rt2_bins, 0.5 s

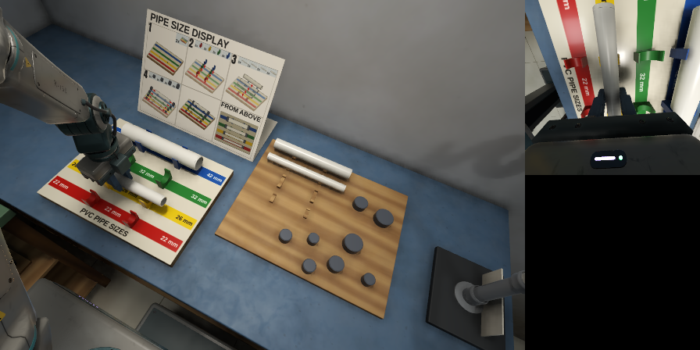R 412 258 882, 0 0 -100, 100 1 0, 25. Base. Camera 209 -158 1493, 53 17 -83, 43 -90 9

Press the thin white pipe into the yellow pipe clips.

0 128 126 118 128 128 128 255 128 128 128
